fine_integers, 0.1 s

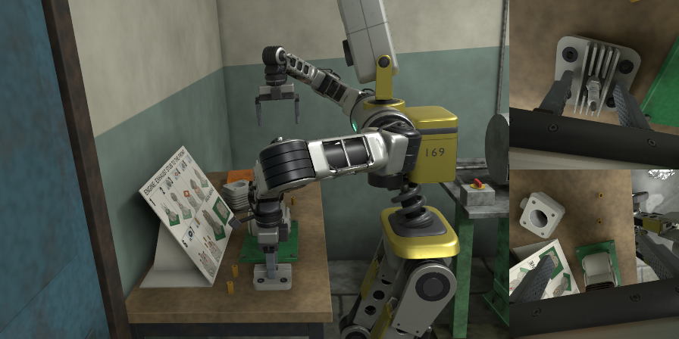R 329 -292 312, 0 0 -100, -100 0 0, 110. L 339 168 34, 0 1 -100, -1 -100 -1, 54. Base. Camera 234 1195 616, 12 -95 -30, -99 -10 -8
32865,-29155,31220,22224,-22189,-14,10991,33887,16850,3369,-31363,123,14,5362,0,0,0

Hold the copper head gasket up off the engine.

32857,-29159,31247,22226,-22192,-11,11000,33963,16772,6878,-31371,98,2,5362,-10,0,0
